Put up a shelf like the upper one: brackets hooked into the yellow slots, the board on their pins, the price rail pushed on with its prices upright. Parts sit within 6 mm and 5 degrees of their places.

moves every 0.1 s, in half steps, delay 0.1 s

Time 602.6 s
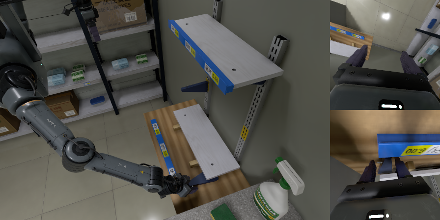C546 R514735348552579533447500585054e414639337 L403605486500600500456500590094e324522511

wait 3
R500500500500500500460
R500500500500500500460
R500500500500500500460
hold
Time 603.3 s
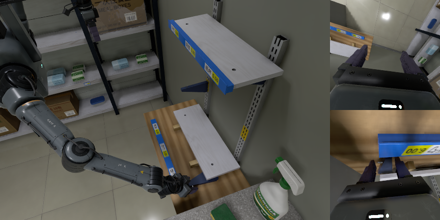C546 R514735347552579533447500585048e414639336 L403605486500600500456500590094e324522511

R500500500500500500460
hold
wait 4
R500492500499500506500
R500484500496500511500
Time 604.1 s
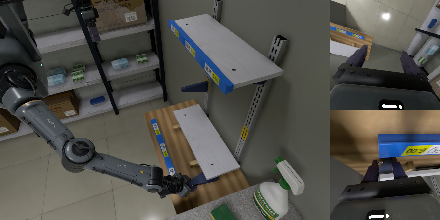C546 R514735347552579533447500585039e414639336 L403605486500600500456500590094e324522511

R502480500496500511500
R496480499498500512500
R477476492497500516500
R460474486495500517500
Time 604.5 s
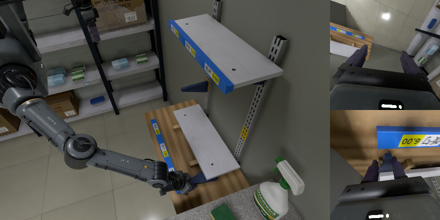C546 R513731347543585531447497585039e417635337 L403605486500600500456500590094e324522511

R446472482492500519500
R441472481492500519500
R444466485490498508500
R452456493486494497500
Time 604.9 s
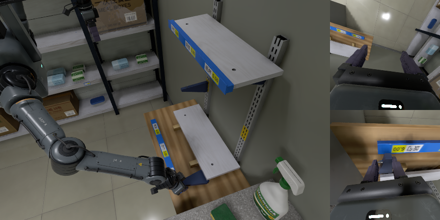C546 R501725343531592525448495585039e413627329 L403605486500600500456500590094e324522511

R471432503474490487500
R493412513463486479500
R510406520459484478500
R519412520459484478500
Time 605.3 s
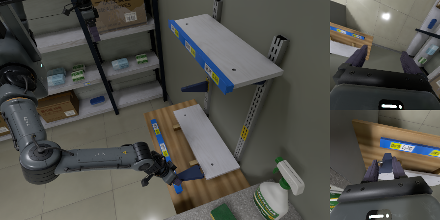C546 R496708344541591506442520579039e405615317 L403605486500600500456500590094e324522511

R534426516457482478500
R548440513457482478500
R566454516457486478500
R576462518455488477500
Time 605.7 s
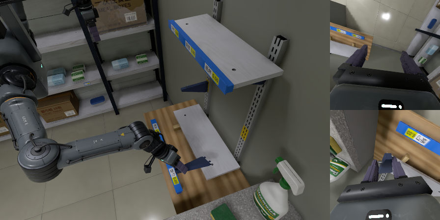C546 R505693348556581484439553558039e406613318 L403605486500600500456500590094e324522511

R575466524453490477500e543528543
R568464529453492477500
R558458535453496477500
R550456538453498479500
